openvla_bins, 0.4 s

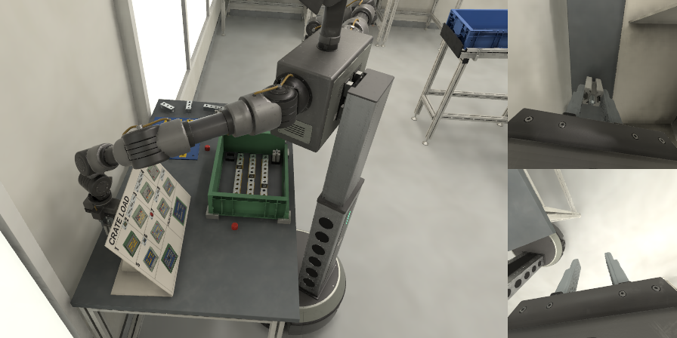R 269 -460 1947, -5 72 69, 17 -67 72, 46. L -492 190 1269, -5 73 68, 97 19 -13, 29. Base. Camera 1096, 5 -73 -68

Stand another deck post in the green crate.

128 128 128 128 128 128 107 128 119 120 128 128 128 0 128 128 128
